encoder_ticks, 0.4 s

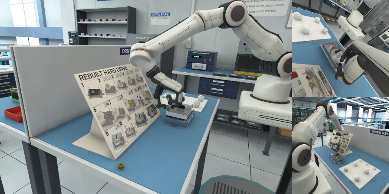R joints -38 50 70 -40 122 143, 484 311 58, -2 -5 -100, -84 -54 5, 8, tips 24 46 154, 25 88 157, 9 62 105, -14 57 93, -30 56 84. Torso joints 590. Base. Camera 218 1053 369, 45 -84 -31, -88 -48 4
1617,2621,2848,1591,3441,3674,8,24,46,154,25,88,157,9,62,105,-14,57,93,-30,56,84,590,0,0,2048

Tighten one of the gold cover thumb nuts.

1504,2514,3039,1424,3207,3408,8,24,46,154,25,87,156,8,62,105,-14,57,93,-30,55,84,590,0,0,2048
